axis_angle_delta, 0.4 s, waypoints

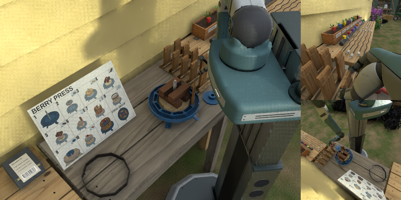R 28 -437 127, 42 -50 -75, -77 -64 0, 27, tips 15 16 125, 15 73 126, 6 44 73. Base. Camera 401 710 1153, -6 -68 -73, -100 9 -1

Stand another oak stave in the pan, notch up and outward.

position: 0.4 0.5 4.4; gripper: 1.2; thumb: 0.0 0.4 0.0; index: 0.0 -0.4 -0.1; middle: 0.0 0.0 -0.4
base: 0.1 0.0 0.0
